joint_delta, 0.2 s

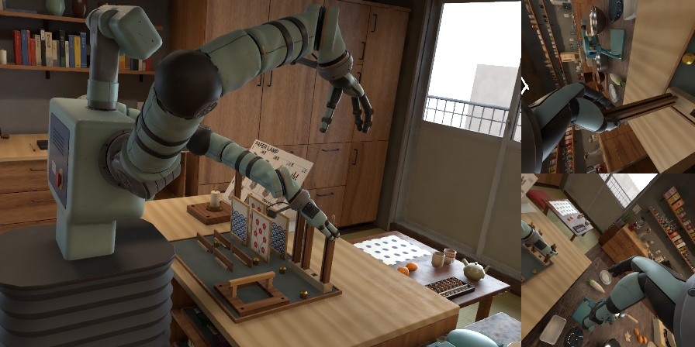R joints 36 128 -8 104 145 -83 42, 379 -408 524, 0 0 -100, 100 0 0, 81, tips 13 -10 103, 18 89 104, 3 89 105. L joints 86 6 -84 58 55 -34 -1, 583 -188 176, 71 1 -71, -1 100 0, 15, tips 12 -29 105, 19 -56 106, 3 -55 106. Torso joints 304. Base. Camera -240 -1074 664, 53 81 -27, 85 -53 8

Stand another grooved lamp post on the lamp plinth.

R501500499501500500500500 L518515508523523480501485t500487496i500505499m500507498 B500500500
